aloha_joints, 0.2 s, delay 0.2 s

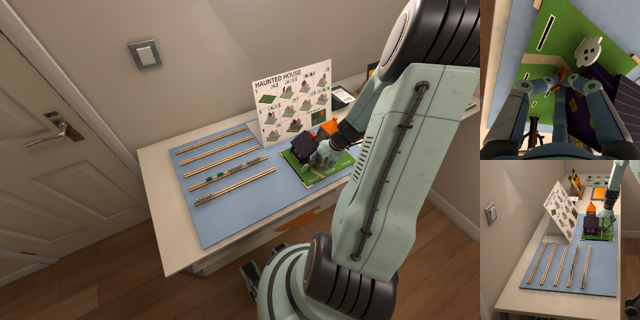R joints 50 29 121 38 22 -85, 284 -320 53, 16 0 -99, 99 1 16, 1, tips 0 -10 147, 7 4 146, -6 4 146. Torso joints 271. Base. Camera 38 177 709, 51 -26 -82, -45 -89 0
[0.872, 0.513, 2.120, 0.667, 0.387, -1.491, 0.01, 0.000, -0.010, 0.147, 0.007, 0.004, 0.146, -0.006, 0.004, 0.146, 0.271, 0.000, 0.000, 0.000]

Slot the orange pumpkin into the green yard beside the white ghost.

[0.903, 0.516, 2.156, 0.994, 0.378, -1.835, 0.00, 0.000, 0.001, 0.141, 0.003, -0.004, 0.142, -0.001, -0.004, 0.142, 0.271, 0.000, 0.000, 0.000]
